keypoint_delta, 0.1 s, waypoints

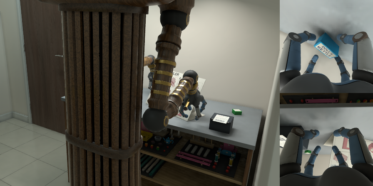R 352 544 1403, 23 89 40, -30 -33 90, 71, tips 0 -46 179, 45 0 179, 0 45 179, -45 0 179. L 187 581 2074, 30 93 22, -73 38 -57, 100, tips 0 60 179, 59 0 179, 0 -60 179, -60 0 179. Base. Camera 1447, 1 29 96, 100 -4 0

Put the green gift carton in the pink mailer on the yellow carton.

R501500502499501493497500502i500500500m500500500r500500500 L499501500509495508494501494t500492500i491500500m500508500r509500500 B500500500
